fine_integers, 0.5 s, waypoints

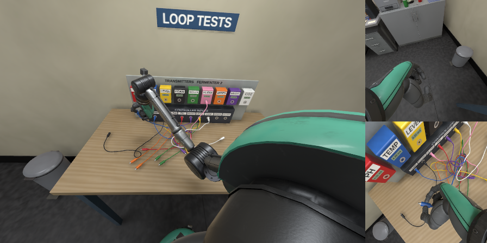R 595 -235 189, 61 46 -64, -16 -72 -67, 1, tips 17 34 107, 20 55 108, 7 45 62, -10 43 55, -22 42 51. L 459 463 176, 26 -37 -89, -56 -81 18, 10, tips 17 -30 106, 18 -65 108, 6 -43 74, -10 -40 66, -22 -39 59. Base. Head -43 37. Camera 97 -59 558, 54 -54 -64, -68 -73 5
59499,-23506,18914,-23281,4983,-7311,120,1738,3391,10676,1992,5539,10835,667,4484,6243,-984,4325,5546,-2182,4175,5082,45936,46322,17581,26856,-7828,5218,951,1696,-2970,10609,1763,-6498,10793,613,-4345,7449,-976,-4039,6571,-2165,-3935,5931,0,0,0,-7457,6428

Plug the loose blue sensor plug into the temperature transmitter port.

60230,-26467,19191,-22389,9100,-7948,0,1925,4332,10174,2061,4632,10321,667,4357,6396,-1000,4309,5551,-2100,4068,5208,45870,46435,17558,26854,-7825,5220,932,1698,-2962,10610,1740,-6417,10741,601,-4421,7418,-984,-4030,6562,-2187,-4038,5793,10,23,-1,-7438,6428
